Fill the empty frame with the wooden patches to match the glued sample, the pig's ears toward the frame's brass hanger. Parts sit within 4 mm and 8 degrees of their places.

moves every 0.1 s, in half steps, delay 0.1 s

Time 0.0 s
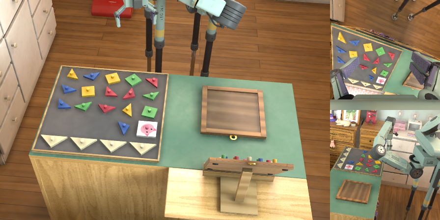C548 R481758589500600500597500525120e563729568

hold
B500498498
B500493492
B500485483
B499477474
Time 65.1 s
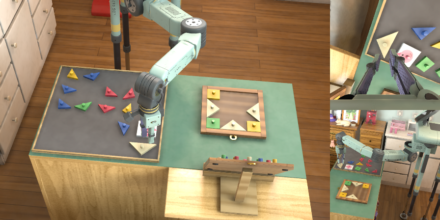C548 R494801488500600501466499594024e534753569

R481518491
R496518498
R498516501
R500510500
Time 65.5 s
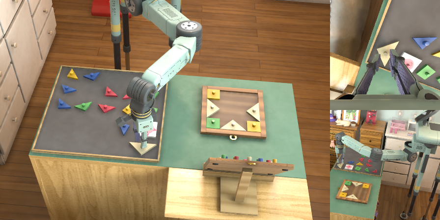C548 R490804486500600500465500594024e530754566

R500504500
hold
hold
R497516500
R497528500500500500476
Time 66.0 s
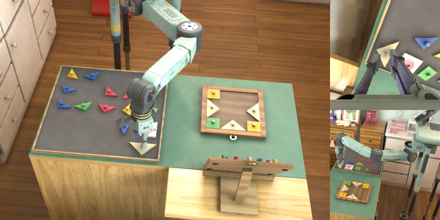C548 R490805486500600500465500594024e530755566

R497530500
R500516500
R500508500
hold
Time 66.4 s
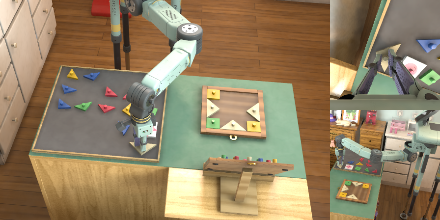C548 R489810486500600500466500594014e530757566

hold
hold
hold
R502476499
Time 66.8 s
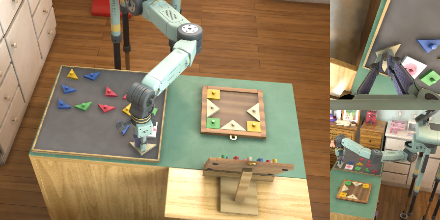C548 R489810486500600500465500594011e530757566

R504450502
R520438515
R543448533
R574466553
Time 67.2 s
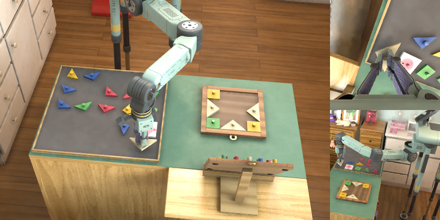C548 R491802487500600500466500594010e531753567

R594482568
R602494575e587510576
R603500577e581514580
R605502578e575506589
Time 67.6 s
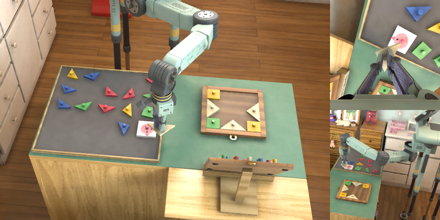C548 R508797500500600499466501594010e547752580

R605500578e566504591
R604498576e556502588
R605500578e550482599
R603502577e541476601
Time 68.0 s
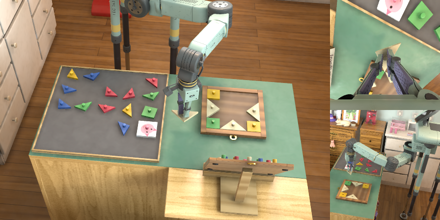C548 R530797516500600499466501594010e562753600

R603500577
R605500578
R602500575
R603500577
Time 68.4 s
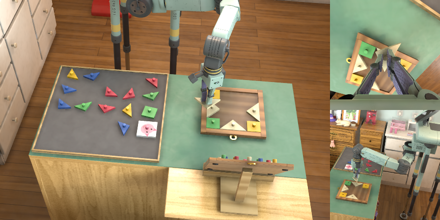C548 R552797532500600499466500594010e569751620

R600502574
R585506562
R562510547
R536514526
